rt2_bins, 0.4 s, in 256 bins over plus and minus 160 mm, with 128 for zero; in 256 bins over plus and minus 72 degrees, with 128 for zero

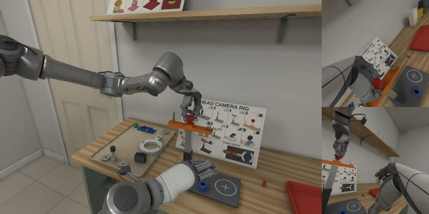R 709 79 224, 46 59 -66, 75 14 64, 104, tips 9 -10 133, 25 112 135, 6 113 135, -11 113 131. L 720 310 313, 0 0 -100, -71 -70 0, 29, tips 15 -26 134, 26 -71 135, 7 -71 135, -11 -43 71. Base. Camera 640 -343 624, -5 92 -38, 100 5 -1

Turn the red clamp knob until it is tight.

0 128 127 128 128 128 128 0 128 128 128 128 128 128 128 128 128 128 128 128 129 127 128 127 128 97 225 129 123 127 128 132 127 128 131 127 128 128 124 128 128 128
